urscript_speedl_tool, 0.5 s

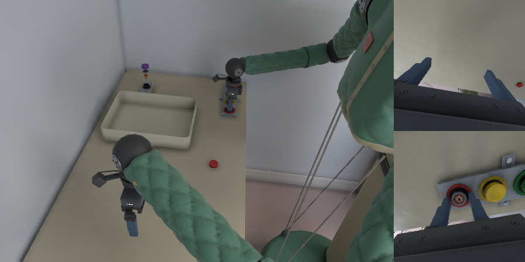R 203 964 1308, 0 100 0, 11 0 99, 39. L -114 727 516, 0 100 0, 12 0 99, 110. Base. Camera 1803, 3 65 76, 100 -4 0

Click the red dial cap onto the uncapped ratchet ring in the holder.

speedl(in_tool([0.016, -0.120, -0.051, 0.00, 0.00, 0.00]), a=5) # right
rq_move(135) # right
speedl(in_tool([0.000, 0.000, 0.000, 0.00, 0.00, 0.00]), a=5) # left
rq_move(0) # left
set_base([0.000, 0.000, 0.000])
